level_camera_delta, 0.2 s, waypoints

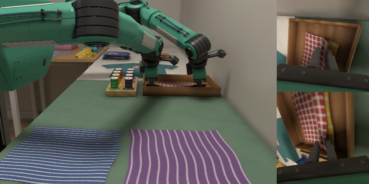R 58 281 1049, 6 82 56, -3 57 -82, 18. L 255 282 1044, 21 80 56, -3 58 -82, 18. Base. Camera 321, 0 29 96, 100 -1 0

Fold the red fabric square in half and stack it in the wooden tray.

R500500500500500500500 L500500500 B500500500
